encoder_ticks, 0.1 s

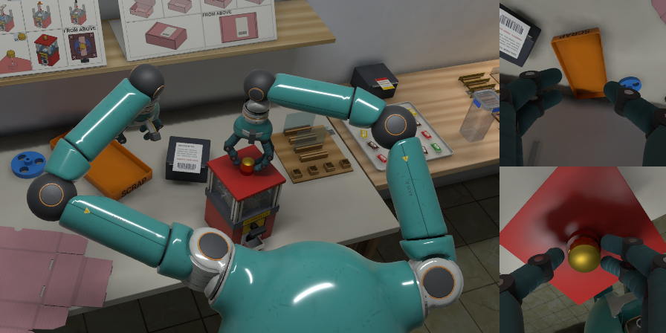R joints 159 20 -96 69 133 -86 170, 421 156 258, 0 0 -100, -5 -100 0, 35, tips 0 -27 145, 12 25 146, -12 25 146. L joints 121 113 -58 115 101 -104 -23, 431 432 295, 30 17 -94, -56 83 -3, 40, tips 0 29 145, 12 -28 146, -12 -28 146. Torso joints 348. Base. Camera -659 239 1318, 71 -6 -70, 3 -99 12
3859,2276,961,2836,3560,1064,3977,35,0,-27,145,12,25,146,-12,25,146,3423,3333,1392,3357,3194,866,1783,40,0,29,145,12,-28,146,-12,-28,146,348,0,0,2048

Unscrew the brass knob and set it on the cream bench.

3857,2276,965,2837,3557,1063,3963,26,0,-22,145,12,21,146,-12,20,146,3423,3333,1392,3357,3194,866,1783,40,0,29,145,12,-28,146,-12,-28,146,348,0,0,2048
